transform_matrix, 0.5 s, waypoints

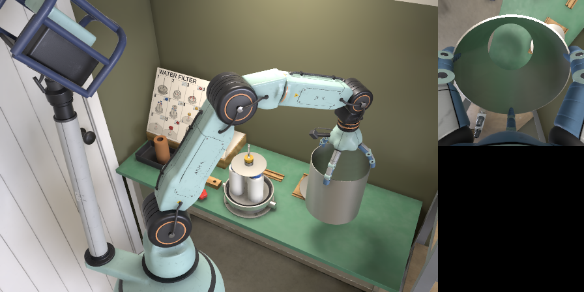R 333 -417 349, 0 0 -100, 95 -30 0, 142, tips 0 -92 140, 82 47 138, -81 47 139. Base. Camera -605 -401 1203, 70 28 -65, 33 -94 -5
matrix: 0.303 0.953 -0.001 0.333 0.953 -0.303 -0.001 -0.417 -0.002 -0.001 -1.000 0.349; gripper: 0.142; thumb: 0.000 -0.092 0.140; index: 0.082 0.047 0.138; middle: -0.081 0.047 0.139
base: 0.000 0.000 0.000

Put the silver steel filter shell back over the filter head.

matrix: 0.418 0.908 -0.005 0.362 0.908 -0.418 0.005 -0.313 0.003 -0.006 -1.000 0.428; thumb: 0.000 -0.057 0.149; index: 0.029 0.018 0.148; middle: -0.031 0.018 0.148
